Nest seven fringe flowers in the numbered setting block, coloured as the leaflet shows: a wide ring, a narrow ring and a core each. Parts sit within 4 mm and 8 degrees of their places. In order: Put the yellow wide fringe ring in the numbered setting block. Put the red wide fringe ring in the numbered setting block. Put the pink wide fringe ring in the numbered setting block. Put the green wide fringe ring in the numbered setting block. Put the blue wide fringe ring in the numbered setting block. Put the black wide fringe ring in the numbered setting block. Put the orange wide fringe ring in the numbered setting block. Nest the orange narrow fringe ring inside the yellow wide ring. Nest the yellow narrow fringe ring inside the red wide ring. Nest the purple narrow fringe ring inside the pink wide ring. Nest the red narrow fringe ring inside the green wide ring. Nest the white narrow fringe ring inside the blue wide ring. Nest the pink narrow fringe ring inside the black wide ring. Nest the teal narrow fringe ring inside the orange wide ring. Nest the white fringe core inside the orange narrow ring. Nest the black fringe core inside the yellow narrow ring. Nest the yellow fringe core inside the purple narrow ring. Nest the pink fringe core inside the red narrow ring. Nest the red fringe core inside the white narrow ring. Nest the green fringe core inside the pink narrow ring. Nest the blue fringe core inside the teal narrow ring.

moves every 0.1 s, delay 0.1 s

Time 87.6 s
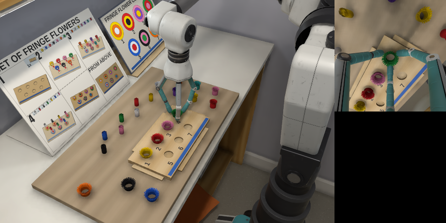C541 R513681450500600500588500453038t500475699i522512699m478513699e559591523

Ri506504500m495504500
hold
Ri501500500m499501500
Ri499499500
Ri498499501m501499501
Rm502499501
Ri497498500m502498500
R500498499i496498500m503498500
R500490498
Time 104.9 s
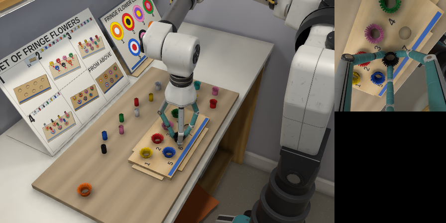C541 R514681422500600500588500453023t500482700i516509700m484509700e538590506

Rt500497500i503502500m497502500
Rt500491500i508505500m492505500
Rt500488500i511507500m489507500
Rt500489500i510506500m490506500
Rt500493500i507504500m493504500
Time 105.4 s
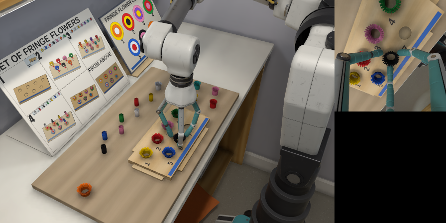C541 R514681422500600500588500453041t500473700i523514699m477513699e538590506

Rt500501500i502501500m499501500
Rt500506499i495497499m506497499
Ri493496499m507496499
hold
Rt500503500i496498500m503498500
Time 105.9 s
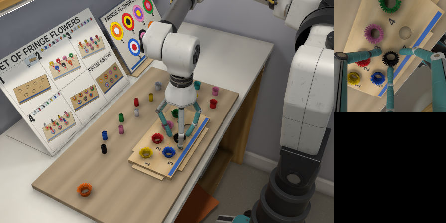C541 R514681422500600500588500453043t500472699i524514698m476514698e538590505

Rt500498501i502501501m497501501
R501497498
R501489498
R502479498
R502470499
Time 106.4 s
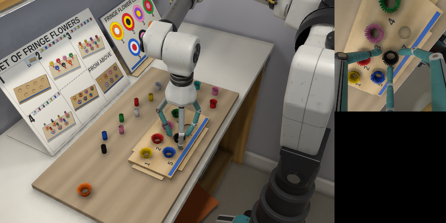C541 R514679422500600500588500453044t500471700i524514699m475514699e538590505

R502467499
R501474499
hold
hold
R500498498
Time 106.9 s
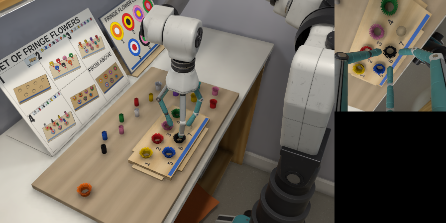C541 R514670422500600500588500453044t500471700i524514699m475514699e539584506

hold
hold
hold
hold
R501499501 B500502500
R503499503 B500505500
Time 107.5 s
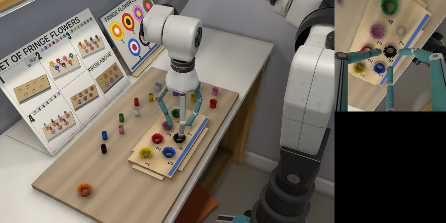C541 R514670422500600500588500453044t500471700i524514699m475514699e539584506

R505499506 B500508500
R506500508 B500510500
R507500510 B500512500
R508499513 B500514500
R509499514 B500514500
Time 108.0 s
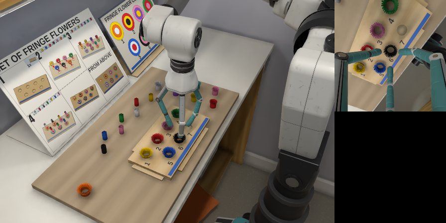C541 R514670422500600500588500453044t500471700i524514699m475514699e540584505

R510499514e519497516 B500514501
R510499513 B500512501
R508499512 B500511500
R507500509 B500508500
R505500507 B500505500
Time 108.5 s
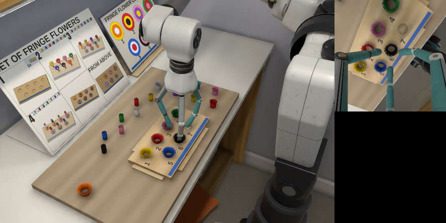C541 R513670421500600500589500453044t500471700i524514699m475514699e542583504

hold
hold
hold
hold
hold
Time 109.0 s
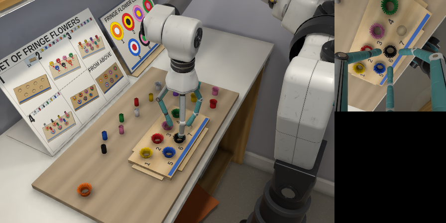C541 R514670422500600500589500453044t500471700i524514699m475514699e544583505

hold
R493493493
R485488487
R469486477
R457489468
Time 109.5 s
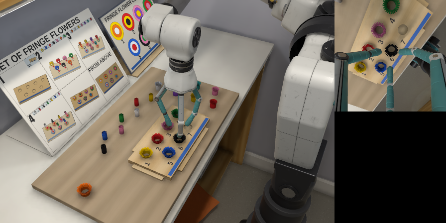C541 R512668421500600500588500453044t500471700i524514699m475514699e542583503

R447493461
R444497458
R442501457
R442504457
R442506457
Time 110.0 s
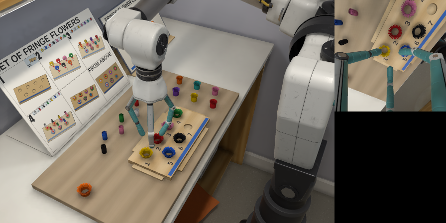C541 R492666406501600500589499453044t500471700i524514699m475514699e526583487

R442508457
R443509457
R443512457
R444515459
R447518462
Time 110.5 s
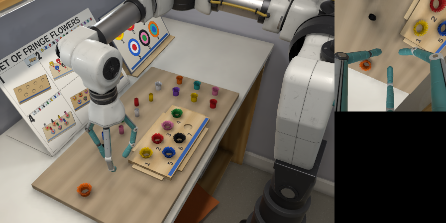C541 R469669389501600500589499453044t500471700i524514699m475514699e513587465

R458520469
R470520477
R483514487
R492508494
hold
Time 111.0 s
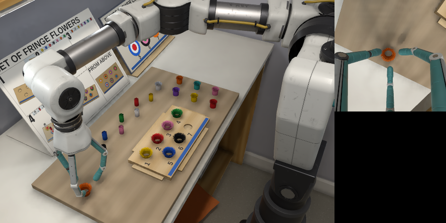C541 R453677377501600500588499453044t500471700i524514699m475514699e508594446

hold
hold
hold
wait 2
R502499501
hold
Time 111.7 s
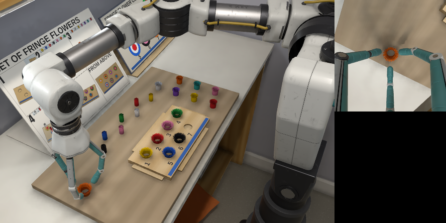C541 R452678377500600500588500453044t500471700i524514699m475514699e508594446

hold
hold
hold
R501505500
R501511500
R501515500
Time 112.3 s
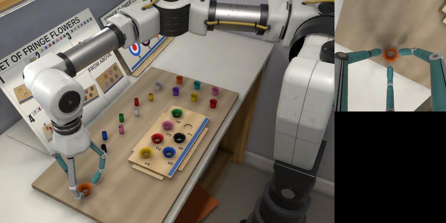C541 R452679377500600500588500453044t500471700i524514699m475514699e508594446

R501514500
R501510499
hold
hold
hold
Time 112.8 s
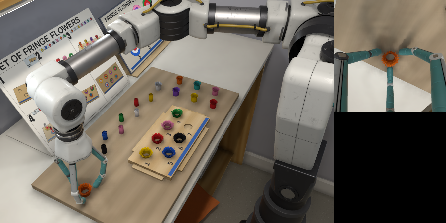C541 R452683377500600500589500453044t500471700i524514699m475514699e508597446

hold
Rt500505500i496498500m504498500
hold
Rt500505500i497498500m504498500
Rt500505500i497498500m504498500
Rt500505500i497498500m504498500
Rt500505500i497498500m504498500
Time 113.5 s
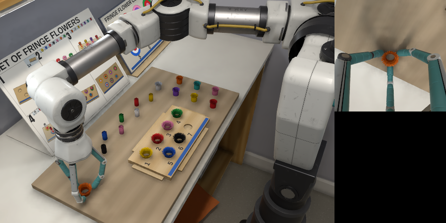C541 R452683377500600500588500453033t500478700i520512699m480512699e508597446

Rt500505500i497498500m504498500
Rt500505500i497498500m504498500
Rt500505500i497498500m504498500
Rt500502499m503498499
Rt500503498i494497498m505497498
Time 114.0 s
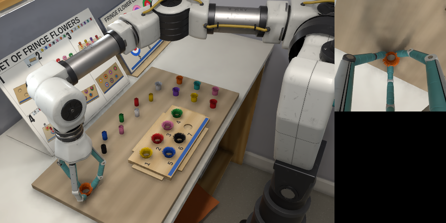C541 R452683377500600500588500453022t500485700i517510700m484509700e508597446

hold
R503495501
R507487505
R516480512i495498498
R527476522
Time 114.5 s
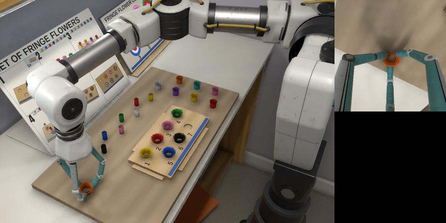C541 R453682378500600500589500453021t500486699i516509699m485509699e508597447

R538477531
R545480537
R550484540e522482554
R551487541
R552490542t500502500i494499499m506499498
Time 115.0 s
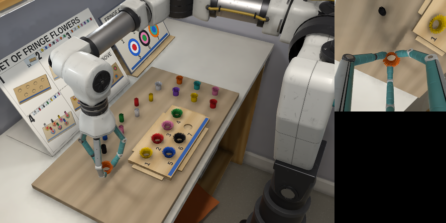C541 R467674390499600500588501453021t500486699i516509699m485509699e513589465

R552492542
R552494542
R552496542
R552497542
R552499541
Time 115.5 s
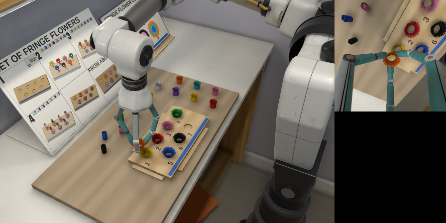C541 R487671408499600499588501453021t500486699i516510699m485509699e526585487

R552500541
R552502541
R551503541
R550506539e553501538
R543508534
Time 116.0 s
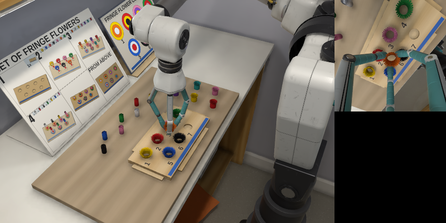C541 R508672425499600499588501453021t500486699i516510699m485509699e544585506

R534511526i494498498
R522510516t500501499
hold
R505502502501500499500t500501500
hold
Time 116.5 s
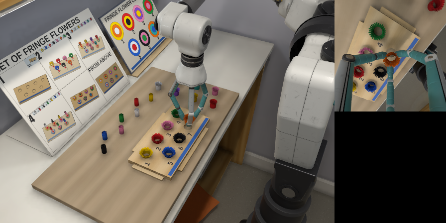C541 R521675436499600499589500453021t500486699i516510699m485509699e558586515

hold
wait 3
R499499498
hold
hold
R500500498
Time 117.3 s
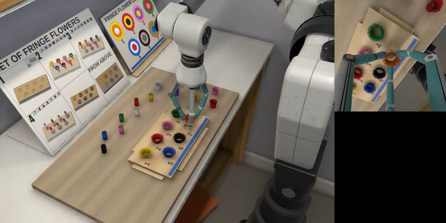C541 R521675436500600500588500453021t500486699i516510699m485509699e558586514

hold
hold
R499504499
R498509499
R498511499
R499511499
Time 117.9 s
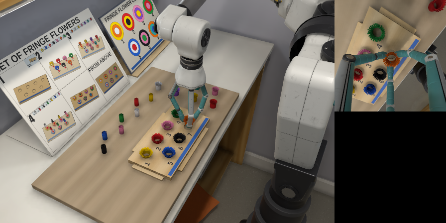C541 R521677436500600500588500453021t500486699i516510699m485509699e558587514

R500508499
R501506499
hold
hold
hold
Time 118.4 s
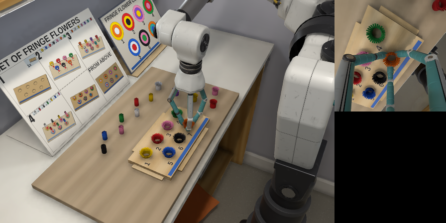C541 R520681437500600500588500453021t500486699i516510699m485509699e557589514

hold
Rt500501500i497499499m503499499
Rt500501500i500500501m500500501
Rt500499500i501500500m499501500
Rt500498500i501501500m499501500
Rt500497500i502501499m498501499
Rt500497500i502502500m498501500
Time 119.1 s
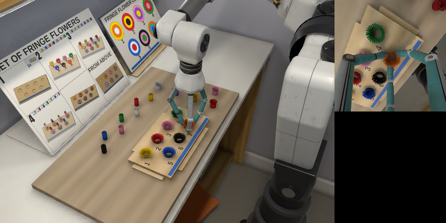C541 R520681437500600500588500453024t500484699i518510699m483510699e557589514

Rt500490500i507504500m493504500
Rt500489500i507504500m493504500
Ri504502500
Rm498501500
hold
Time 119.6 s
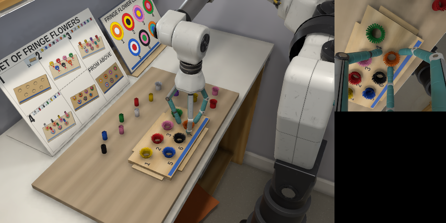C541 R520681437500600500588500453044t500472699i525515699m476514699e557589514

R502499498
R502498498
R502498498
hold
hold
hold
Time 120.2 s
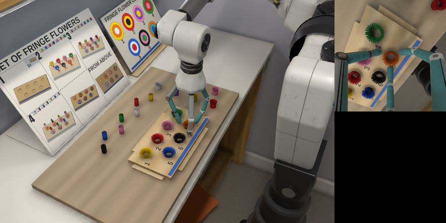C541 R521680436500600500588500453044t500471699i525514699m475515699e557589514

R501488499
R502478503
R500472520
R498474540
R496481558e561494523
R496488567
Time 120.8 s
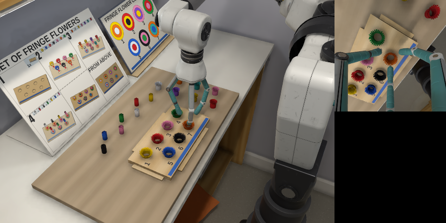C541 R521673442500600500588500453044t500471699i525514699m475515699e564586517

R495493570
R495498571
R495501572
R495503571
R495505570501499500500
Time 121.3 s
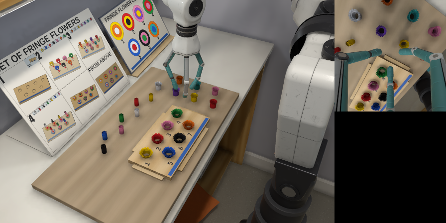C541 R518671470500600499588499453044t500471699i525514699m475515699e587587524

R495508566e530505503
R496512555
R497513540
R499509523
hold
